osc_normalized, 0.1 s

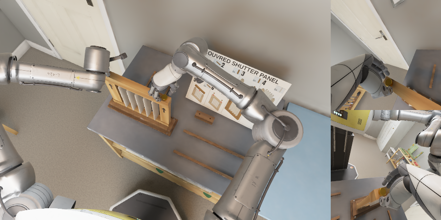R 584 -7 327, 0 0 -100, -56 83 0, 34, tips 15 26 134, 26 76 136, 7 76 135, -11 43 71. L 640 265 327, 0 0 -100, -72 -70 0, 32, tips 15 -27 135, 26 -75 135, 7 -75 135, -11 -43 71. Base. Camera 185 -133 1100, 40 12 -91, 26 -97 -2

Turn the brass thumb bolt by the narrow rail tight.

[0.003, -0.003, -0.017, 0.000, 0.000, 0.000, 0.42, 0.001, 0.015, -0.002, 0.000, -0.031, -0.006, 0.000, -0.019, 0.000, 0.000, 0.000, 0.000, 0.000, 0.003, -0.018, 0.000, 0.000, 0.000, 0.48, 0.006, -0.032, 0.004, 0.000, 0.024, 0.000, 0.000, 0.021, 0.000, 0.000, 0.000, 0.000, 0.000, 0.000, 0.000]
